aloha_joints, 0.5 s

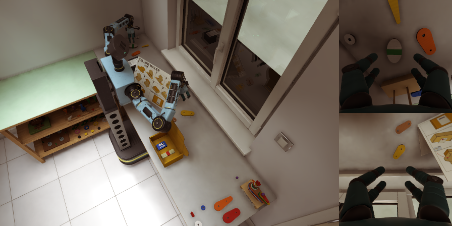R joints 98 86 -63 127 102 -106 -48, 372 -333 1053, 26 0 -97, 0 100 0, 43, tips 18 -29 131, 19 30 131, -19 29 131, -19 -30 131. L joints 104 82 -114 52 -83 84 -146, 382 682 852, -1 0 -100, -43 -90 0, 74, tips 18 45 131, 19 -45 131, -19 -45 131, -19 45 131. Torso joints 611. Base. Camera -155 -1098 2197, 27 49 -83, 88 -48 0
[1.813, 1.428, -1.981, 0.908, -1.441, 1.462, -2.548, 0.66, 0.018, 0.045, 0.131, 0.019, -0.045, 0.131, -0.019, -0.045, 0.131, -0.019, 0.045, 0.131, 1.706, 1.504, -1.094, 2.212, 1.780, -1.857, -0.834, 0.38, 0.018, -0.029, 0.131, 0.019, 0.030, 0.131, -0.019, 0.029, 0.131, -0.019, -0.030, 0.131, 0.611, 0.000, 0.000, 0.000]

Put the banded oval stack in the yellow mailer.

[1.701, 1.410, -2.006, 0.874, -1.355, 1.350, -2.586, 0.66, 0.018, 0.045, 0.131, 0.019, -0.045, 0.131, -0.019, -0.045, 0.131, -0.019, 0.045, 0.131, 1.706, 1.502, -1.095, 2.213, 1.779, -1.856, -0.831, 0.38, 0.018, -0.030, 0.131, 0.019, 0.030, 0.131, -0.019, 0.030, 0.131, -0.019, -0.030, 0.131, 0.611, 0.000, 0.000, 0.000]
